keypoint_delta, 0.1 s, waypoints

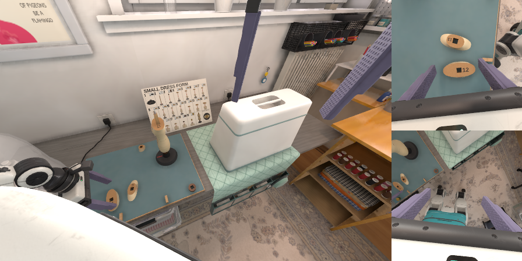R 138 116 187, 0 100 0, 94 0 -35, 128. L -353 556 200, 22 96 15, 54 1 -84, 106. Base. Camera 632, 0 70 71, 100 0 0

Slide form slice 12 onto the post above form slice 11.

R500500501 L491504494495500490508502497 B500500500
